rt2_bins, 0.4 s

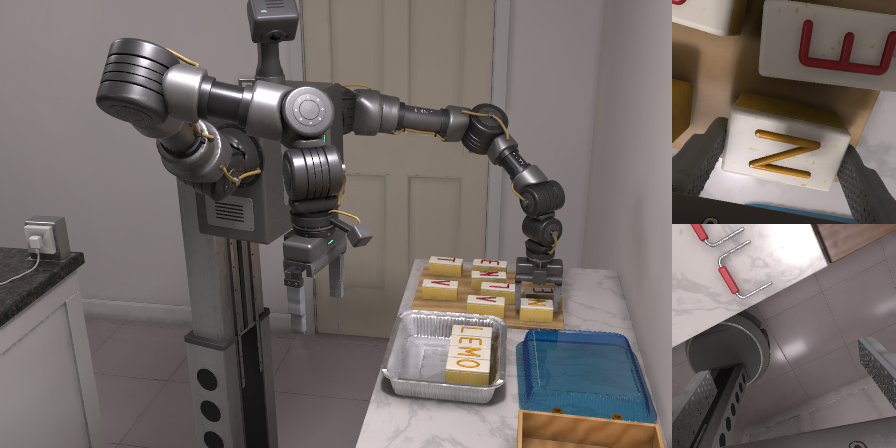R 412 -481 419, 0 0 -100, 0 -100 0, 110. L 561 381 50, 0 0 -100, 97 25 0, 81. Base. Camera 910 -1368 932, -43 83 -35, 89 45 -3

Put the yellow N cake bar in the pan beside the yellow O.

0 128 128 128 128 128 128 0 128 128 143 128 128 128 70 128 128 128
